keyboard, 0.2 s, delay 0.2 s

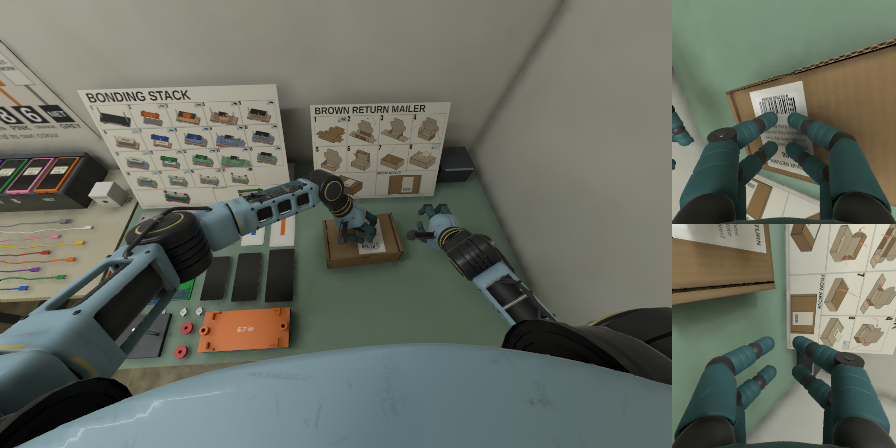R 249 549 346, -2 63 78, -1 -78 63, 18, tips 18 -17 131, 19 17 131, -19 17 131, -19 -16 131. L 84 606 330, 50 86 -8, -85 50 13, 9, tips 19 11 130, 19 -14 131, -19 -15 131, -19 10 129. Base. Head -7 59. Camera 1537, 0 86 52, 100 0 0

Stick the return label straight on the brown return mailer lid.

R> d1 r6 s3 z51 L> a32 r28 s4 z82 thumb 0 6 -2 ring 0 10 -5
